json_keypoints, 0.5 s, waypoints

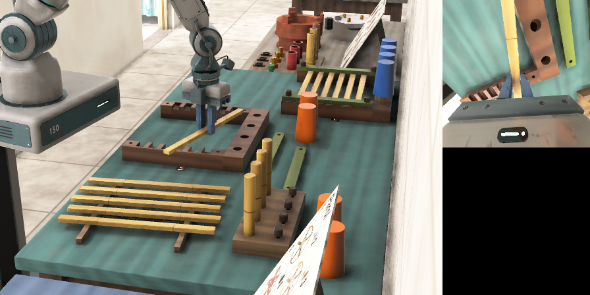R 465 151 866, 0 0 -100, 99 -12 0, 17. Base. Camera 1252 -1343 1542, -41 82 -40, 89 45 0
{"arm": {"points": [464.7, 151.3, 985.8, 446.7, 153.2, 865.7, 483.4, 148.9, 865.9]}, "base": [0.0, 0.0, 0.000]}

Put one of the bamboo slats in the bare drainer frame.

{"arm": {"points": [449.6, 266.8, 967.6, 440.5, 264.6, 847.6, 460.1, 268.5, 847.7]}, "base": [-0.1, 0.0, 0.000]}
